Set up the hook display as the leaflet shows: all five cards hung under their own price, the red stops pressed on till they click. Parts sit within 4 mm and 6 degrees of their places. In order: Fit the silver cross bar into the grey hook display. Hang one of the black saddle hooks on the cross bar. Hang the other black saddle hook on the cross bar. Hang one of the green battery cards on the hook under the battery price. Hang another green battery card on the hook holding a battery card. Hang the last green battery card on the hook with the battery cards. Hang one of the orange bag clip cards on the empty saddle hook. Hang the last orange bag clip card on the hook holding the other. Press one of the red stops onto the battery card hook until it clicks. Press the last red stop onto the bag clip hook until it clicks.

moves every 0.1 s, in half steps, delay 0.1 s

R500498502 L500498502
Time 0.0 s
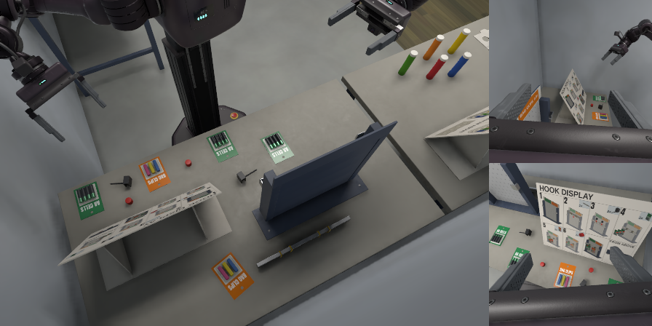C563 R403654355554573458434506425110e346639447 L555625395420507440441504580110e583647507

B503500498
B511500495
B522500489
B532501484
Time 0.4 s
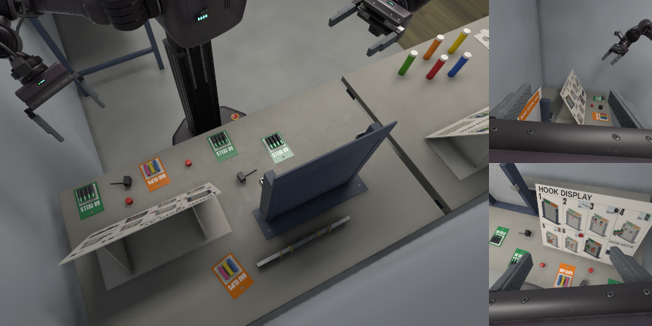C563 R402654354554573458434505425110e347639446 L555624393419507441441505581110e584647505

L504506492 B540501480
B546500477
B550500475
B550500475
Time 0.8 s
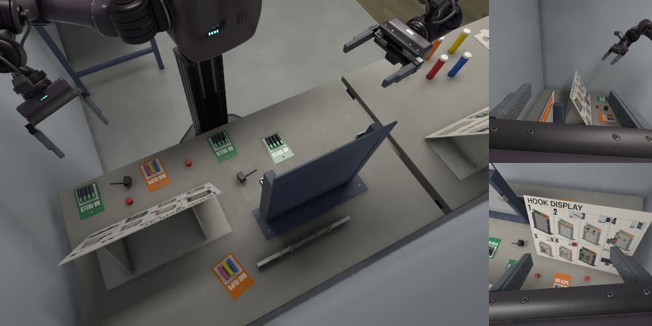C563 R406654342551573454429505430110e355639439 L561625370416507447447504585110e595647483

L496496504 B549500476
B544500478
B538500481
B530500484
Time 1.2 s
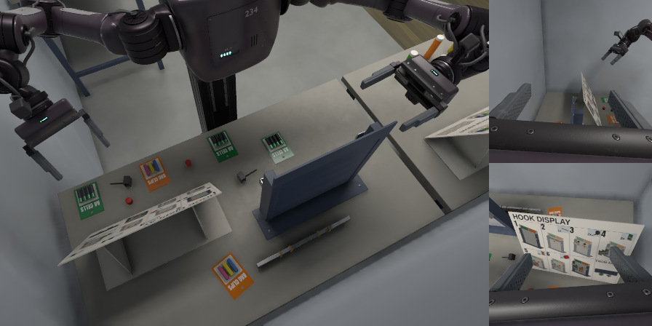C563 R409654327547573451424506436110e367639427 L566625343412507454454504589110e610647450

B521500489
B511500495
hold
hold
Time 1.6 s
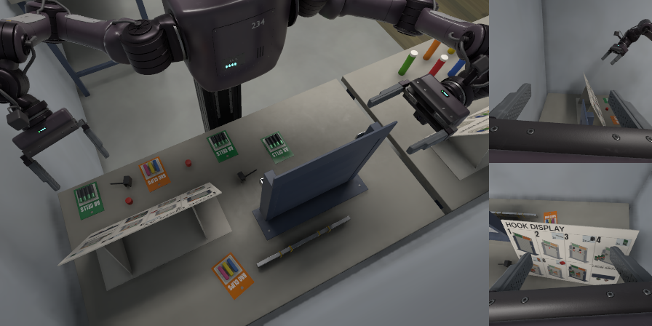C563 R409654323546573450422506437110e370639424 L566625336411507456456504590110e613647442

hold
hold
hold
hold
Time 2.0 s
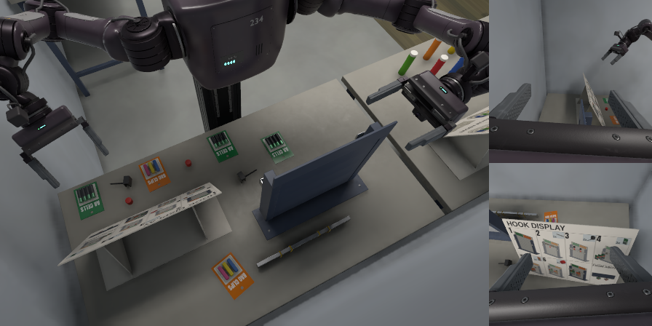C563 R409654324546573450422506437110e369639424 L566625337411507455456504589110e613647442

hold
hold
hold
hold
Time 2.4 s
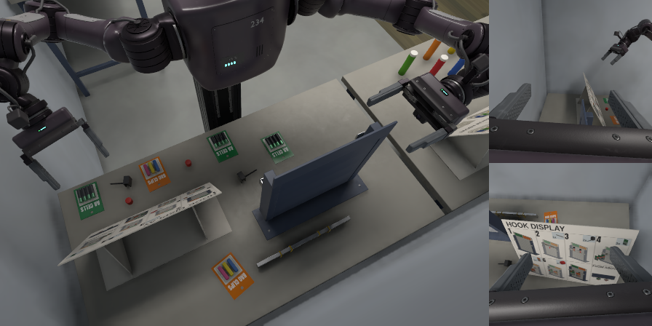C563 R409654324546573450422506437110e369639424 L566625337411507455456504589110e613647442

E509500
E531501
E562503
E595504
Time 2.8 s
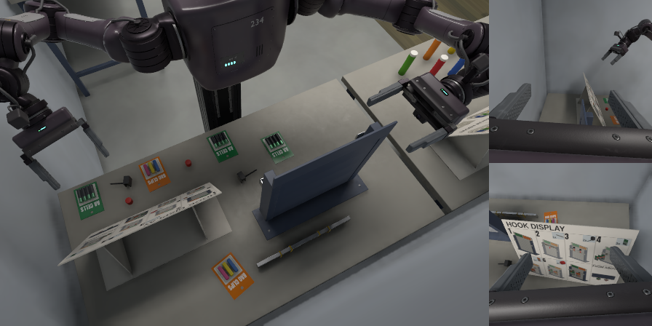C563 R409654324546573450422506437110e369639424 L566625337411507455456504589110e613647442

E622505
E639506
E644506
E637506
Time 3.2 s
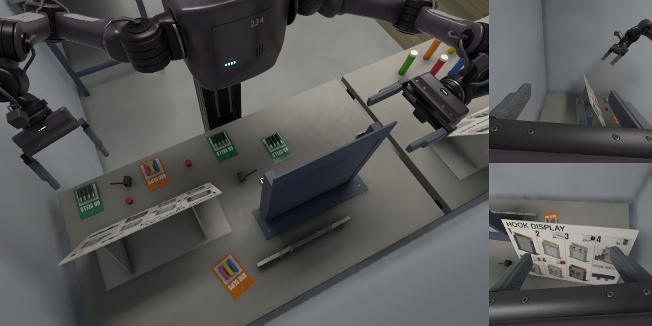C563 R409654324546573450422506437110e369639424 L566625337411507455456504589110e613647442

E617505
E588504
E552502
hold
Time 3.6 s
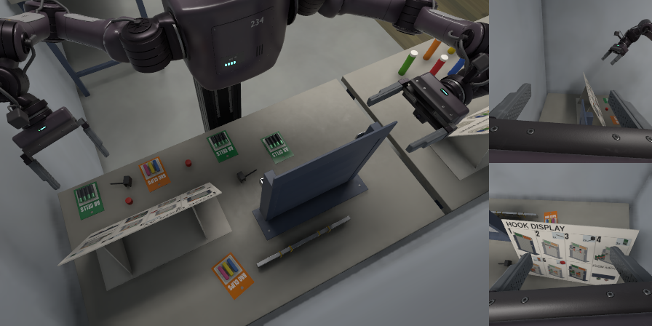C563 R409654324546573450422506437110e369639424 L566625337411507455456504589110e613647442

hold
hold
hold
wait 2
R524510492501492502460e496476493
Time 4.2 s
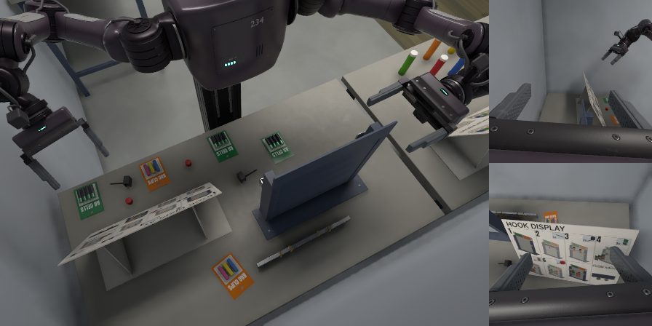C563 R409654324546573450422506437110e369639424 L566625337411507455456504589110e613647442

R551520483502482503460e489466474
R571530475503476505460
R584534469503472505500
R589536469503472505460
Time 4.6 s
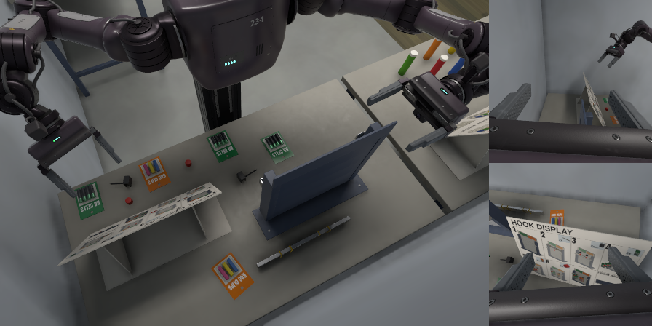C563 R419658320549575457430505429097e367634418 L566625337411507455456504589110e613647442

R590538470501472506460
R589538473501472506470
R589538473501472506500
R589540476500472504500
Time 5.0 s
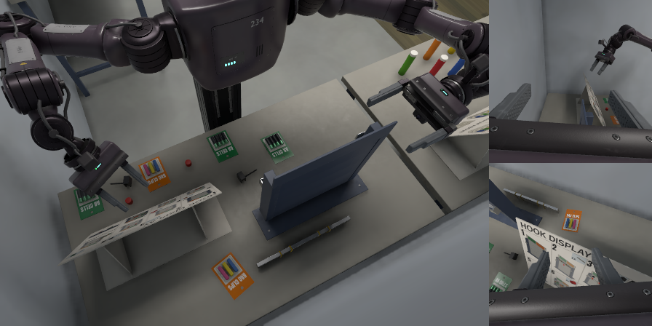C563 R439667313554579470447504415052e364630397 L566625337411507455456504589110e613647442

R590544478500472504500
R588544479500474504500
R587546481501474506500
R586548487501474506500
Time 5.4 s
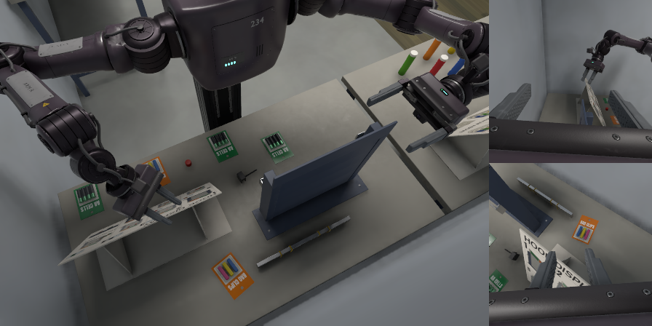C563 R459677307556581483466503406040e368629372 L566625337411507455455504589110e613647442

R587550489500474504500
R585552490500476504500
R585552492499476506500
R584554495498476504500e571524425
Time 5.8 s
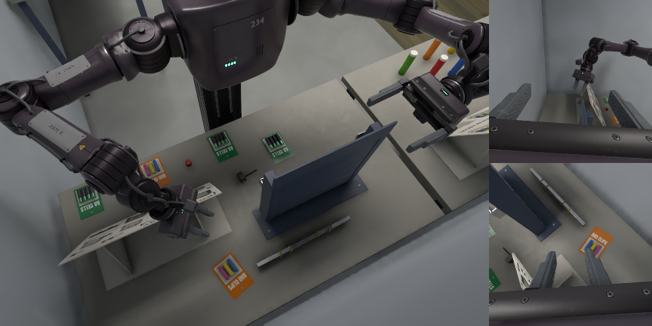C563 R479689303555584495486504401040e380635350 L566625337411507455455504589110e613647443

R583556498499476506500
R581556497499476506500
R581558502499476506500e589516443
R581558502498478504500
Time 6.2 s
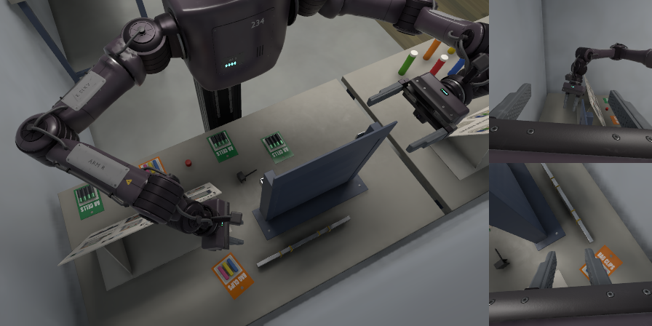C563 R498702302551586505505503400040e397640335 L566625337411507455455504589110e613647443

R581558502498478504500
R579562506498478504500
R578560508496478505500
R578560508496478505500
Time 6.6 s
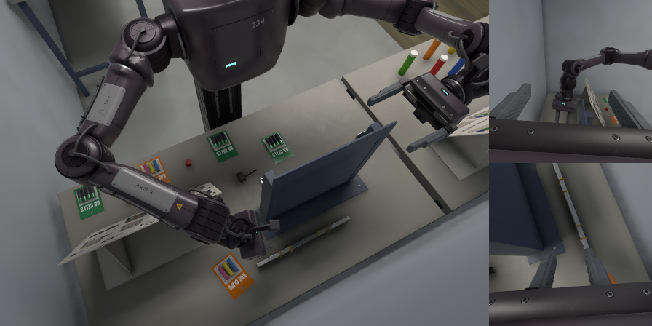C563 R516715302546588513522503403040e417644326 L567625337411507455456504589110e613647443

R578560508496478505500
R575558510495480503500
R569554509495482503500
R554542507497486502500
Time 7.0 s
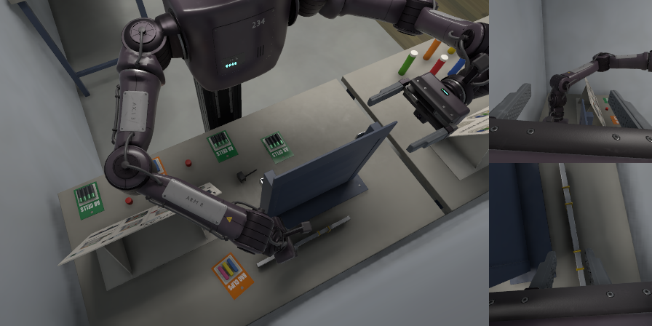C563 R536731304539590518540501408040e446649324 L567625337411507455456504589110e613647443

R535526504497492499500
R514512503497496499500
hold
hold
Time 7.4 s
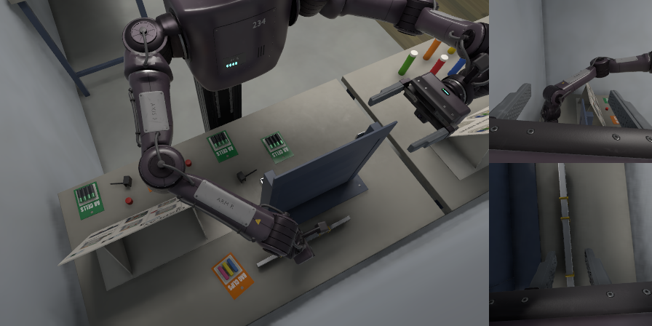C563 R543736305537591519546500411040e453650325 L567625337411507455456504589110e613647443

hold
hold
hold
hold
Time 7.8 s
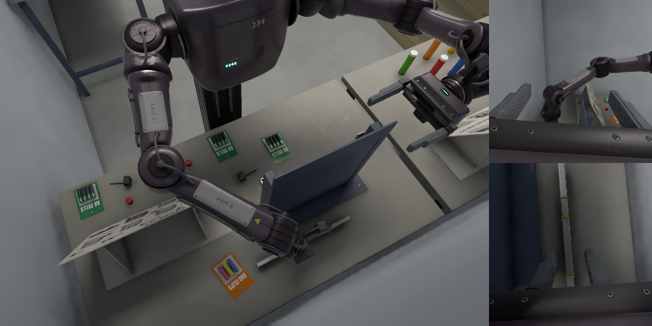C563 R543736304538591519546500411040e453650325 L567625337411507455456504589110e613647443

R495496503
hold
hold
hold
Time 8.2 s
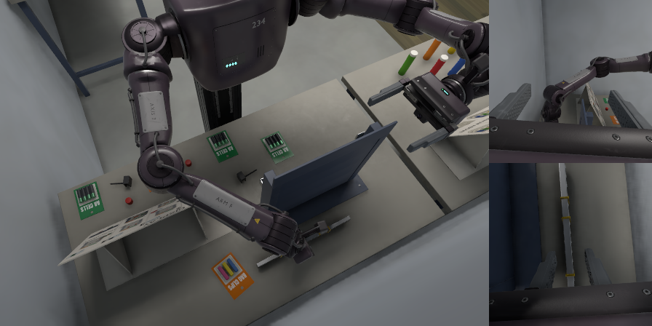C563 R543736305538591519546500411040e453650325 L567625337411507455456504589110e613647443

R501520506
R506538513500502500496
R507542515
R506538510
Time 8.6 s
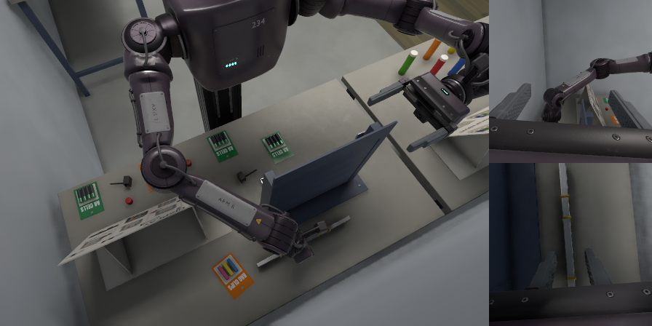C563 R543740306538591519545500411040e454652326 L567625337411507455456504589110e613647443

R508532509
R507526507
R503512505500500500496
hold
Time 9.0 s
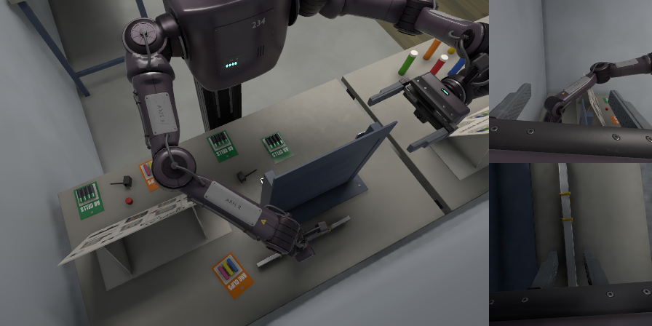C563 R546748307538591519545500411036e458656328 L567625337411507455456504589110e613647443

R497498502500500500496
hold
R497498502500500500496
hold
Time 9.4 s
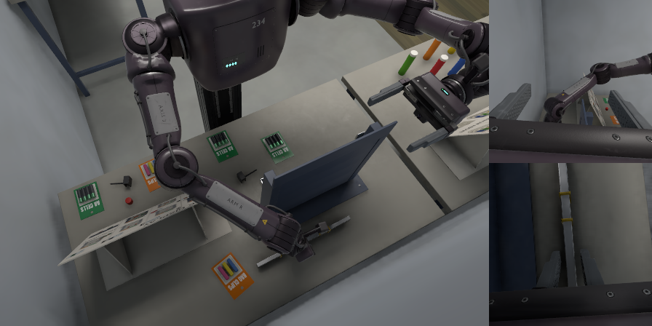C563 R546749308537591519545500411028e459656328 L567625337411507455456504589110e613647443

R497498502499500498496
hold
R497498502500500500496
hold
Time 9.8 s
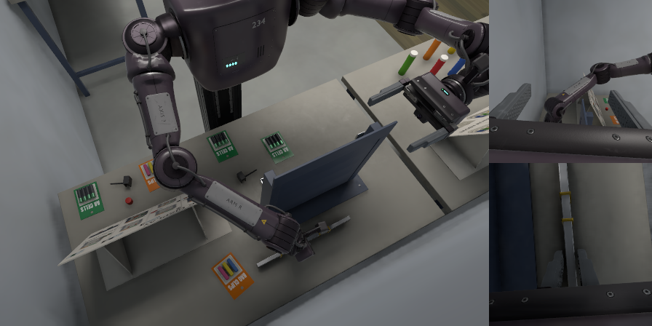C563 R546749308538591519545500411020e458656328 L567625337411507455456504589110e613647443

R498498501500500500496
hold
R497498502500500500497
hold
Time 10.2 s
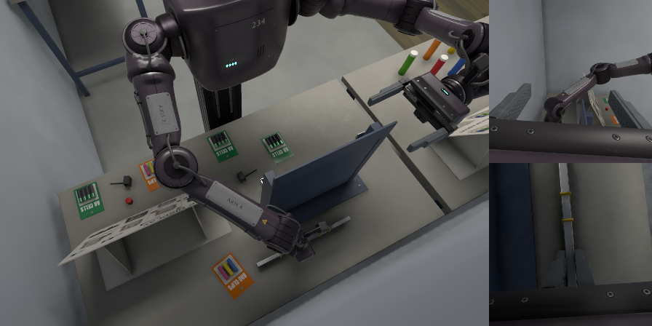C563 R546749308538591519545500411012e458656328 L567625337411507455456504589110e613647443

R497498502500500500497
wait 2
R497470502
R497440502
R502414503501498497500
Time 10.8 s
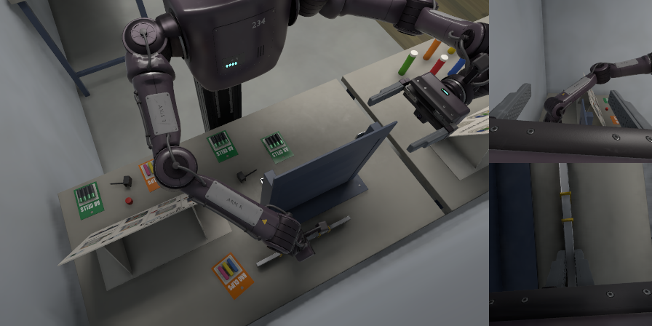C563 R546747308537591519545500411012e458655327 L567625337411507455456504589110e613647443

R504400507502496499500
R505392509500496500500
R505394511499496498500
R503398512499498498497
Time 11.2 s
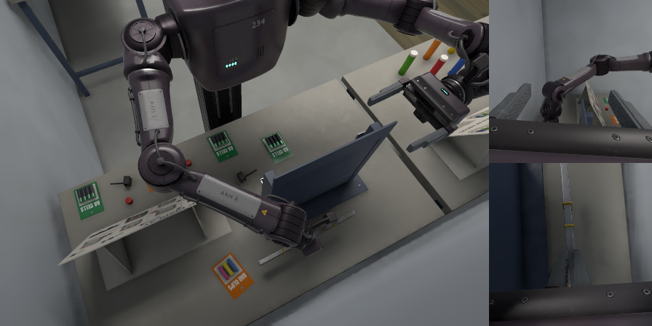C563 R547726309538591520547500412008e454646324 L567625337411507455456504589110e613647443

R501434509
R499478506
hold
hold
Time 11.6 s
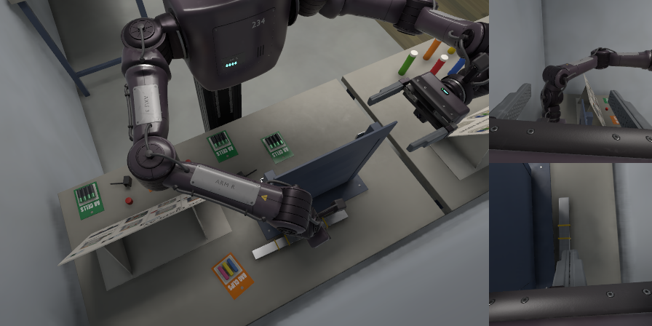C563 R548712310538590519547499412000e452639323 L567625337411507455456504589110e613647443

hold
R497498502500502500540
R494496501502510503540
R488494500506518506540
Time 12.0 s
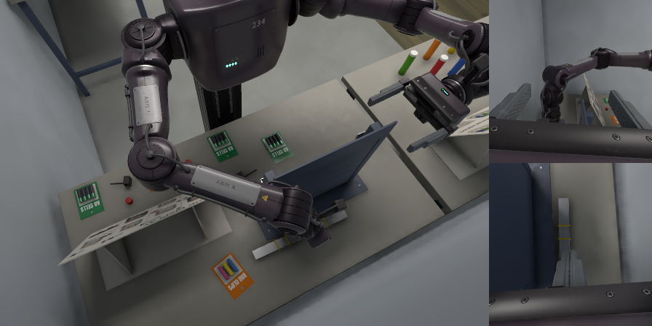C563 R548712310538590519547499412000e452640323 L567625337411507455456504589110e613647443

R486492499508526509537
R485490498507530512500
R484488501508532514500e512484500
R484488501507534515500e512476500
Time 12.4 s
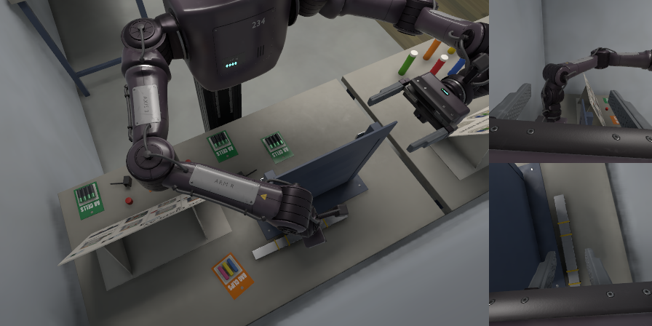C563 R546710310534592517527508404042e452638323 L567625337411507455456504589110e613647443

R482488502505534516500e512468500
R482488502508532516500e518472503
R481486500508532516500e518472503
R482488502506532517500e522464505
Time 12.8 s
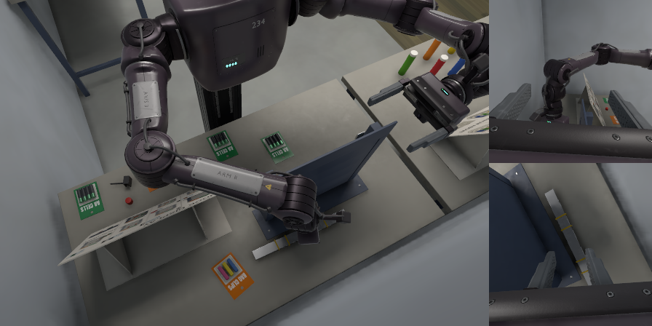C563 R543708310528595515503514401042e453633323 L567625337411507455456504589110e613647443

R482488502506532517500e523462507
R482488502505532516500e524462509
R480490503506532517500e525466510
R480488503506532517500e526466512
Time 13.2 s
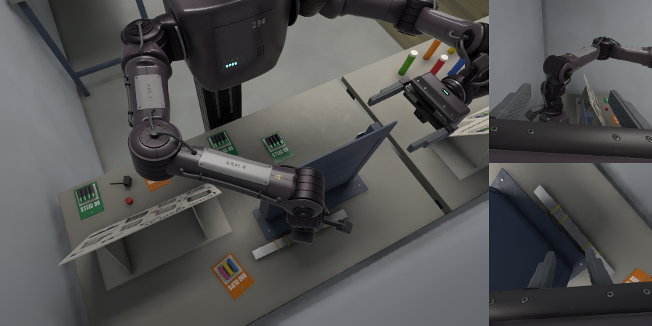C563 R540706310519597513476518404042e456625324 L567625337411507455456504589110e613647443

R482490504505532516500e527466514
R482490504505532516500e527470514
R482492504506532517500e528474515
R482492504505534516500e527480514
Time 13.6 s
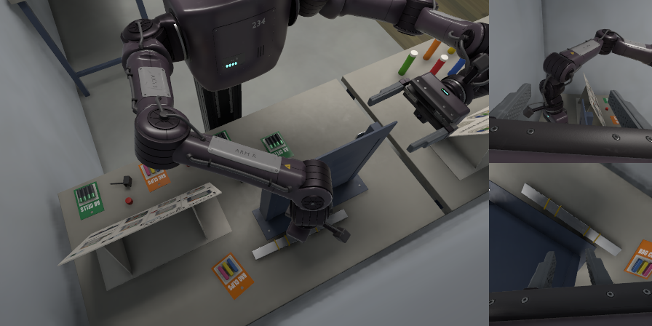C563 R536704310510599514451517414042e461617326 L567625337411507455456504589110e613647443

R484494505505534516500e525486513
R484494505507534515500e523492511
R484496505506534513500e523492511
R484498505506534513500e520496509
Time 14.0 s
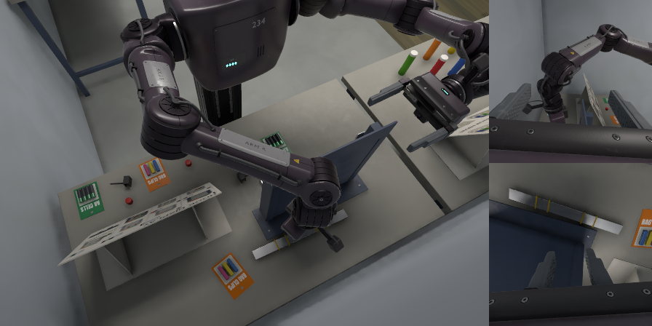C563 R533702311502598517429513431042e465613329 L567625337411507455456504589110e613647443

R487498506505534511500e518504506
R487500506506534510500e516500507
R487504506506534510500e512504504
R489506505505534509500e510510501
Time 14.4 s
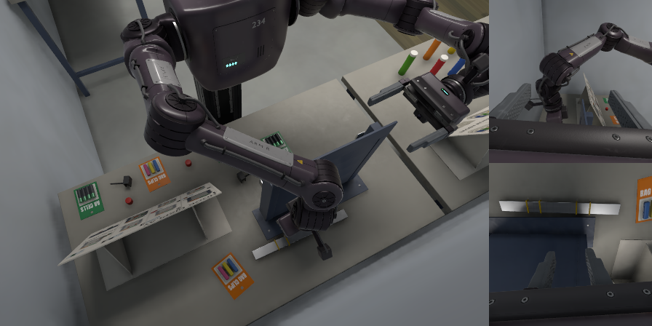C563 R531702312498598522412509453042e467612330 L567625337411507455456504589110e613647443

R491508505504536507500
R492510503504536507500e503512498
R492512503504536507500e501512497
R497514502503536505500
